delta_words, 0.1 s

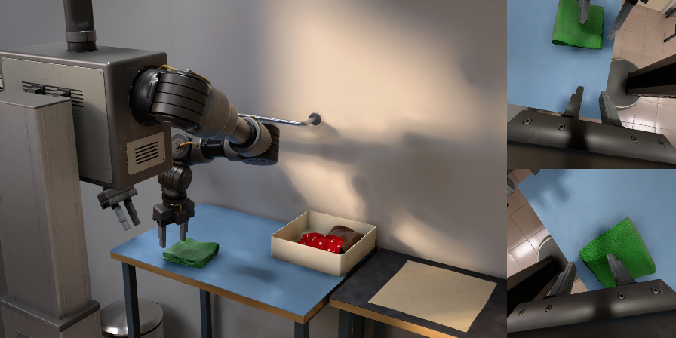R -241 775 1658, -9 99 14, 78 -2 63, 58. L -374 755 1731, 42 87 -28, -56 1 -83, 30. Base. Camera 1640, 0 32 95, 100 1 0

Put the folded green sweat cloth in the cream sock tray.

R left 7 down 12 tipaway 3 cw 1 tipright 3 L right 1 B500500500
